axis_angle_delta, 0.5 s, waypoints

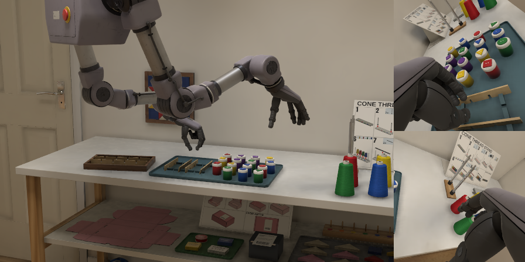R 575 -268 262, 0 0 -100, 100 0 0, 96, tips 15 -12 123, 26 105 124, 5 106 125, -16 106 122, -40 102 103. L 523 197 95, 7 -5 -100, -83 56 -9, 12, tips 15 -33 124, 22 -60 125, 5 -61 125, -11 -40 66, -27 -38 59. Base. Camera -706 -1612 610, 56 81 -20, 82 -57 0

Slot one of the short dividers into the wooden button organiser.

right position: 0.0 0.0 0.0; rotation: 0.97 0.22 0.13 0.1
left position: 3.0 -3.9 -3.6; rotation: 0.01 0.00 -1.00 17.8; gripper: 1.3; thumb: -0.1 0.0 0.1; index: 0.0 -0.1 0.1; middle: 0.0 0.0 0.1; ring: 0.0 0.0 0.0; little: 0.0 0.0 0.0
